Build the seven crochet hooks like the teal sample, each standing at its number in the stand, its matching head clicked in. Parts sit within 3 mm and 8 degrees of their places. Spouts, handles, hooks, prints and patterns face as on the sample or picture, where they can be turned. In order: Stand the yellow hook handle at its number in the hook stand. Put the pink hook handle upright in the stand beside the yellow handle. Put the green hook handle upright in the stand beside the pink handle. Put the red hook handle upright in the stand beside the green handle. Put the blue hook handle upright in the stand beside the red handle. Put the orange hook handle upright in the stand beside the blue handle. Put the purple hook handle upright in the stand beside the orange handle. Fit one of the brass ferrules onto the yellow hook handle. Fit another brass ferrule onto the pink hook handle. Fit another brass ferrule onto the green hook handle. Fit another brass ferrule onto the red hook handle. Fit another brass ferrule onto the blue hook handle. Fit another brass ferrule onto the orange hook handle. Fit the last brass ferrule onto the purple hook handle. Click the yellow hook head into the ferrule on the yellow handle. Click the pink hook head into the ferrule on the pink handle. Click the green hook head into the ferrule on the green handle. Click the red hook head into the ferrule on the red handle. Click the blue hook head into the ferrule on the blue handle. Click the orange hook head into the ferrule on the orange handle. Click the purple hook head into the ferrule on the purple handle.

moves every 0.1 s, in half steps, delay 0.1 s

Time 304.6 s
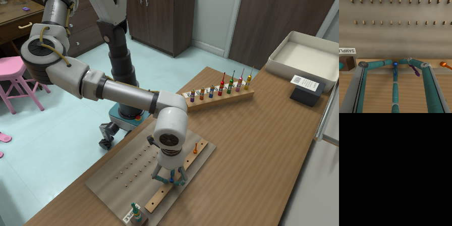C548 R498670329500600500593500537020t500483700i515508700m486508700e417572368

Rt500505500i495497500m501500500
Rt500505500i495497500
R497498503t500502499i497498498m505498498
Rt500506497i491494496m510494496
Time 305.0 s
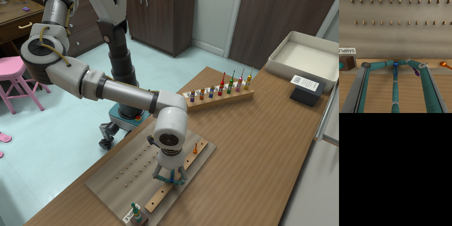C548 R498670329500600500593500537013t500488700i511507700m488507700e417572368

Rt500511495i486491493m515491494
Rt500510497i488492495m512493496
R499496503t500509497
hold
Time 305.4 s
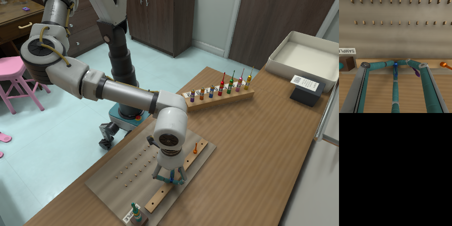C548 R498670329500600500593500537010t500489699i510506699m490506699e417572368

hold
R499484503
R499472503
R500448504500502500500
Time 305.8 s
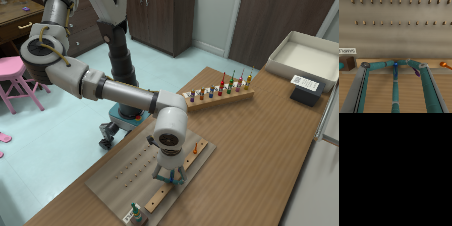C548 R498669329500600500593500537010t500489699i510506699m490506699e417572368

R501428508500506500500
R508404523500512500500
R518388538500516500500
R529388562501518502500
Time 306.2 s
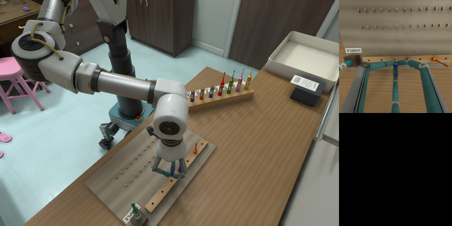C548 R499657331500600500594500533010t500489699i510506699m490506699e415568367

R537400584501518502500e505470496
R547422604501518502500
R553442615500518500500
R556460622500518500500
